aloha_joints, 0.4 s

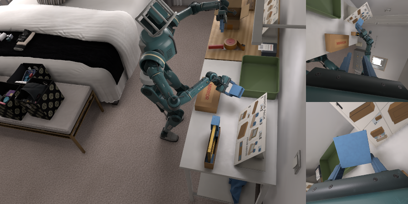R joints 62 48 -63 104 44 -65 -96, 597 -204 982, 69 13 -71, -31 -84 -45, 69. L joints 65 62 -43 96 -45 75 -153, 462 200 1171, 6 -91 -40, -14 -41 90, 34. Torso joints 409. Base. Camera 635 -1440 2491, -29 55 -78, 95 27 -17
[1.134, 1.087, -0.754, 1.682, -0.793, 1.313, -2.674, 0.31, 1.084, 0.838, -1.107, 1.815, 0.764, -1.138, -1.674, 0.63, 0.409, 0.000, 0.000, 0.000]

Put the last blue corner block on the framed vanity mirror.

[1.134, 1.087, -0.754, 1.682, -0.793, 1.312, -2.674, 0.31, 0.923, 0.956, -0.915, 1.917, 0.489, -0.930, -1.212, 0.54, 0.409, 0.000, 0.000, 0.000]
